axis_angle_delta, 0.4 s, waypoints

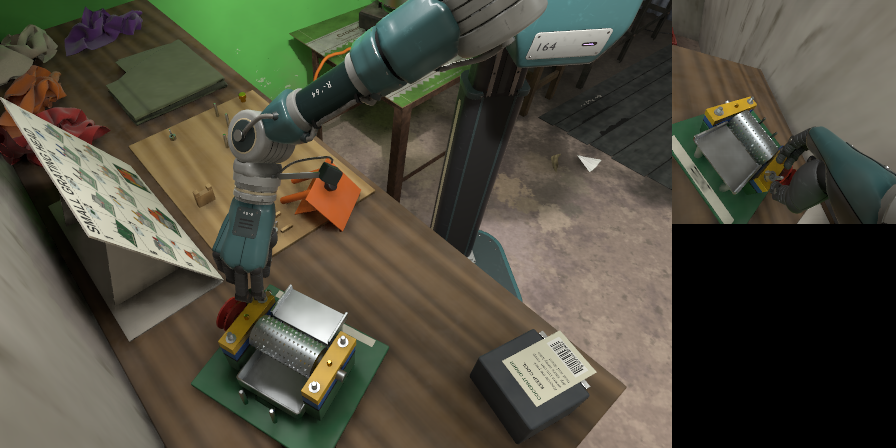R 436 -535 950, 1 -6 -100, 95 -30 2, 25, tips 15 27 124, 23 66 125, 6 66 125, -10 40 66, -21 39 60. Base. Camera 837 -440 1556, -64 4 -77, 8 100 -2

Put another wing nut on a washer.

position: -8.3 -1.1 2.0; rotation: 0.02 0.00 1.00 19.8; gripper: 2.8; thumb: 0.0 -0.2 0.0; index: 0.0 0.2 0.0; middle: 0.0 0.2 0.0; ring: 0.0 0.0 0.0; little: 0.0 0.0 0.0
base: 0.0 0.0 0.0
